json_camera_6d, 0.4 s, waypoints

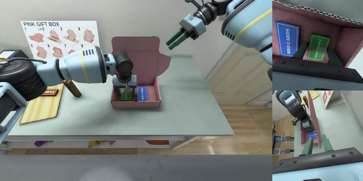R 149 -202 450, -70 51 50, -2 -72 70, 32. L -54 15 573, -1 61 80, -100 0 -1, 68. Base. Head 0 53. Camera 1286, 0 -60 -80
{"right": {"position": [0.149, -0.202, 0.450], "rotation": [-0.712, -0.479, -0.514, -0.019, -0.718, 0.696], "gripper": 0.032}, "left": {"position": [-0.054, 0.015, 0.573], "rotation": [0.003, 0.795, -0.606, -1.000, -0.001, -0.006], "gripper": 0.068}, "base": [0.000, 0.000, 0.000], "head": [-0.001, 0.925]}

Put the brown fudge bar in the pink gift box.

{"right": {"position": [0.149, -0.202, 0.450], "rotation": [-0.712, -0.479, -0.514, -0.019, -0.718, 0.696], "gripper": 0.032}, "left": {"position": [-0.055, 0.010, 0.564], "rotation": [0.001, 0.796, -0.605, -1.000, -0.002, -0.005], "gripper": 0.070}, "base": [0.000, 0.000, 0.000], "head": [-0.002, 0.925]}
